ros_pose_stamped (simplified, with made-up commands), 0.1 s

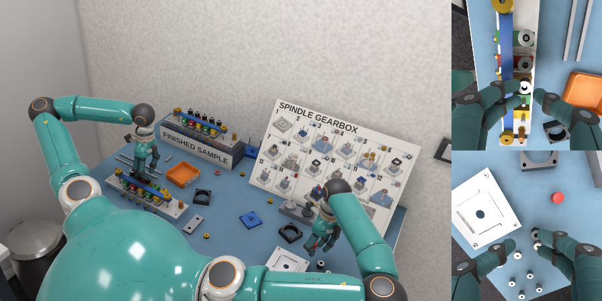R 421 -350 87, 0 0 -100, 91 -41 0, 27, tips 0 -23 145, 12 22 147, -12 21 146. L 372 253 107, 0 0 -100, 100 1 0, 14, tips 0 16 144, 12 -16 146, -12 -14 146. Base. Camera -378 -455 1014, 69 38 -62, 53 -85 7
right_pose: {position: {x: 0.4210, y: -0.3498, z: 0.0867}, orientation: {x: 0.840, y: 0.542, z: 0.001, w: 0.000}}
right_gripper: {position: 0.0273}
right_thumb: {thumb_x: 0.0000, thumb_y: -0.0230, thumb_z: 0.1450}
right_index: {index_x: 0.0115, index_y: 0.0217, index_z: 0.1466}
right_middle: {middle_x: -0.0115, middle_y: 0.0212, middle_z: 0.1461}
left_pose: {position: {x: 0.3716, y: 0.2533, z: 0.1066}, orientation: {x: 0.705, y: 0.709, z: 0.000, w: 0.003}}
left_gripper: {position: 0.0144}
left_thumb: {thumb_x: 0.0000, thumb_y: 0.0164, thumb_z: 0.1445}
left_index: {index_x: 0.0115, index_y: -0.0160, index_z: 0.1457}
left_middle: {middle_x: -0.0115, middle_y: -0.0142, middle_z: 0.1461}
base: {forward: 0.0000, left: 0.0000, turn_left: 0.000}

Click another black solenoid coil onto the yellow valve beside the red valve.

right_pose: {position: {x: 0.4296, y: -0.3685, z: 0.0557}, orientation: {x: 0.818, y: 0.575, z: 0.001, w: 0.000}}
right_gripper: {position: 0.0275}
right_thumb: {thumb_x: 0.0000, thumb_y: -0.0223, thumb_z: 0.1450}
right_index: {index_x: 0.0115, index_y: 0.0212, index_z: 0.1466}
right_middle: {middle_x: -0.0115, middle_y: 0.0212, middle_z: 0.1470}
left_pose: {position: {x: 0.3832, y: 0.2609, z: 0.1326}, orientation: {x: 0.706, y: 0.708, z: 0.000, w: 0.002}}
left_gripper: {position: 0.0146}
left_thumb: {thumb_x: 0.0000, thumb_y: 0.0164, thumb_z: 0.1455}
left_index: {index_x: 0.0115, index_y: -0.0159, index_z: 0.1457}
left_middle: {middle_x: -0.0115, middle_y: -0.0162, middle_z: 0.1461}
base: {forward: 0.0000, left: -0.0001, turn_left: 0.000}
